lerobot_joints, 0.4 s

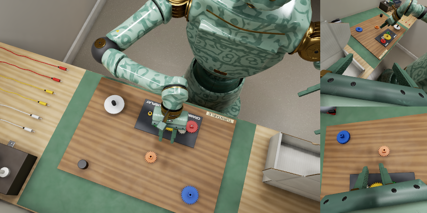R joints 95 36 -76 118 93 -109 -78, 557 -106 891, 48 10 -87, 20 -98 0, 30. L joints 31 61 38 140 -103 116 -35, 364 271 1053, 42 -65 -63, -82 -57 4, 110. Torso joints 189. Base. Camera 764 -58 1739, -34 -12 -93, -37 93 1
{"right_j1.pos": 94.8, "right_j2.pos": 35.9, "right_j3.pos": -76.2, "right_j4.pos": 118.3, "right_j5.pos": 93.1, "right_j6.pos": -108.8, "right_j7.pos": -78.1, "right_grip.pos": 27, "left_j1.pos": 30.9, "left_j2.pos": 60.8, "left_j3.pos": 37.9, "left_j4.pos": 140.5, "left_j5.pos": -102.6, "left_j6.pos": 116.5, "left_j7.pos": -35.3, "left_grip.pos": 100, "t1.pos": 189.2, "forward.pos": 0.0, "left.pos": 0.0, "turn_left.pos": 0.0}

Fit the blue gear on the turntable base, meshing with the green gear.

{"right_j1.pos": 96.2, "right_j2.pos": 19.0, "right_j3.pos": -76.2, "right_j4.pos": 94.0, "right_j5.pos": 90.2, "right_j6.pos": -106.4, "right_j7.pos": -85.5, "right_grip.pos": 27, "left_j1.pos": 30.8, "left_j2.pos": 60.7, "left_j3.pos": 37.9, "left_j4.pos": 140.4, "left_j5.pos": -102.6, "left_j6.pos": 116.5, "left_j7.pos": -35.4, "left_grip.pos": 100, "t1.pos": 189.3, "forward.pos": 0.0, "left.pos": 0.0, "turn_left.pos": 0.0}
